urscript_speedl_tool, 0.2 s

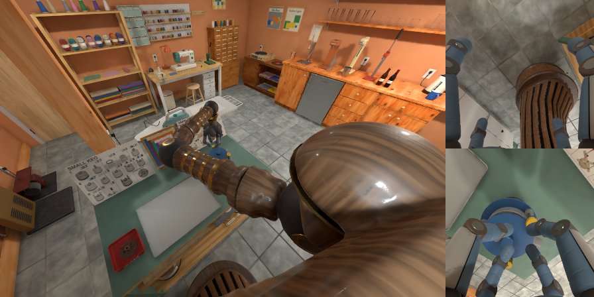R -65 733 762, 0 100 0, 82 0 58, 37, tips 0 -29 179, 28 0 179, 0 28 179, -28 0 179. L -463 925 -399, 0 100 0, -76 0 65, 195, tips 0 110 179, 110 0 179, 0 -110 179, -110 0 179. Base. Head -36 46. Camera 1792, 0 72 70, 100 0 0

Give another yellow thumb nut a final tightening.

speedl(in_tool([-0.064, -0.044, -0.007, 0.02, -0.02, -1.74]), a=5) # right
rq_move(206) # right
set_thumb([0.000, 0.000, 0.000]) # right
set_index([0.000, 0.000, 0.000]) # right
set_middle([0.000, 0.000, 0.000]) # right
set_ring([0.000, 0.000, 0.000]) # right
speedl(in_tool([0.000, 0.000, 0.000, 0.00, 0.00, 0.00]), a=5) # left
rq_move(0) # left
set_thumb([0.000, 0.000, 0.000]) # left
set_index([0.000, 0.000, 0.000]) # left
set_middle([0.000, 0.000, 0.000]) # left
set_ring([0.000, 0.000, 0.000]) # left
set_base([0.000, 0.000, 0.00])
set_head([0.00, 0.00])
